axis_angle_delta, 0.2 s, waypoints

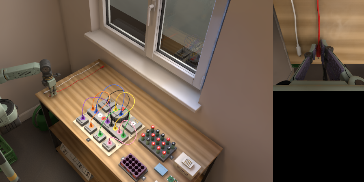R 603 226 816, 1 0 -100, 0 -100 0, 12. Base. Camera 74 -1058 2170, 52 47 -71, 71 -71 4

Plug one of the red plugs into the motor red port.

position: 1.6 -2.4 3.9; rotation: -0.03 -0.92 -0.40 3.0; gripper: 1.0
